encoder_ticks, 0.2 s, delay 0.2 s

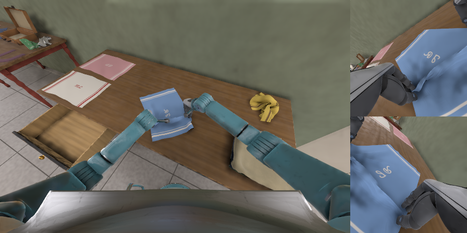R joints 44 15 -53 73 24 -55 25, 565 -76 815, 1 0 -100, 93 36 1, 19, tips 15 15 124, 21 48 125, 4 49 125. L joints 24 14 -42 97 -9 -84 63, 482 137 816, 0 0 -100, -93 -36 0, 4, tips 15 -31 125, 21 -51 126, 5 -50 126. Torso joints 355. Base. Head 0 55. Camera 123 0 1401, 57 0 -82, 0 -100 0
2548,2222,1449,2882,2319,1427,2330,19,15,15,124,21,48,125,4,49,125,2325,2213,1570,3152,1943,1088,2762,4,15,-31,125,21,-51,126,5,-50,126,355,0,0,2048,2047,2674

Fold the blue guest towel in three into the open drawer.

2545,2221,1447,2874,2317,1434,2329,0,19,61,109,17,24,111,5,36,117,2324,2213,1569,3147,1943,1090,2762,0,20,-73,104,17,-23,110,5,-37,118,355,0,0,2048,2047,2673
